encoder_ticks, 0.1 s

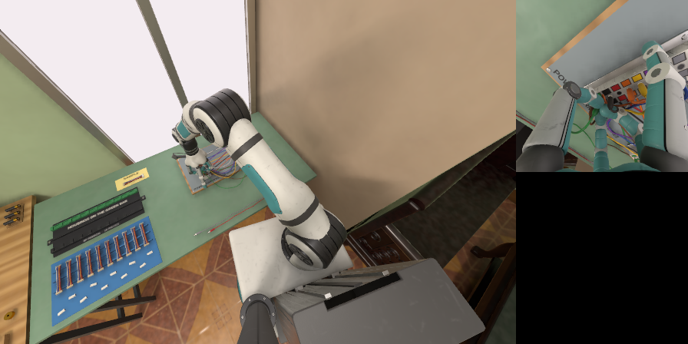R joints -30 51 85 2 52 101, 554 294 45, -13 -4 -99, 30 -95 0, 1, tips 0 -9 133, 90 -29 145, 3 4 127, -9 9 133, -89 -29 146. Torso joints 701. Base. Camera 6 168 832, 50 -16 -85, -29 -96 0
1708,2628,3016,2076,2634,3193,1,0,-9,133,90,-29,145,3,4,127,-9,9,133,-89,-29,146,701,0,0,2048

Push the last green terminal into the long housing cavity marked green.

1708,2635,3016,2073,2630,3195,3,0,10,114,90,-29,145,-6,-7,117,5,-7,116,-89,-29,146,700,0,0,2048
